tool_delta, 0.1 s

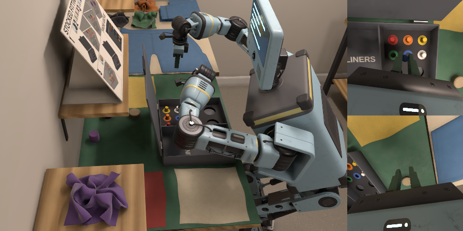R 49 984 1465, -6 100 0, 4 0 100, 22. L 67 1032 1189, -43 90 4, 12 1 99, 15. Base. Camera 1126, 2 67 74, 100 -3 0

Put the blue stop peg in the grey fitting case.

R500500500 L497514516499500499495 B500500500
